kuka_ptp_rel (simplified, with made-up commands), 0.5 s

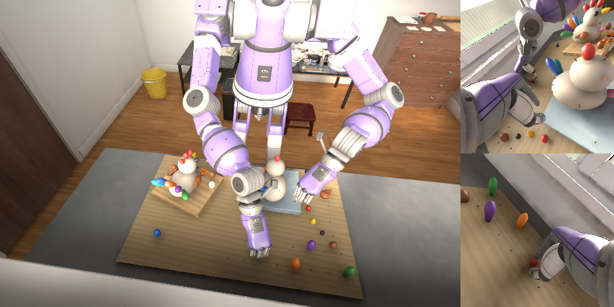R joints 72 4 -71 48 37 -44 29, 613 34 29, 0 0 -100, 93 38 0, 12, tips 15 27 124, 15 64 125, 7 43 74, -10 40 66. L joints 40 48 -39 107 58 -54 -2, 457 153 93, 0 -10 -99, -76 64 -6, 10, tips 15 -29 124, 15 -64 126, 7 -44 74, -10 -40 66. Torso joints 499. Base. Camera 911 -11 728, -69 -10 -72, -14 99 0

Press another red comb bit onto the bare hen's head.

R: GRIP(0.0)
R: SET_thumb({thumb_x 0.3, thumb_y 5.1, thumb_z 0.0})
R: SET_index({index_x 0.3, index_y -5.9, index_z 0.2})
L: GRIP(10.1)
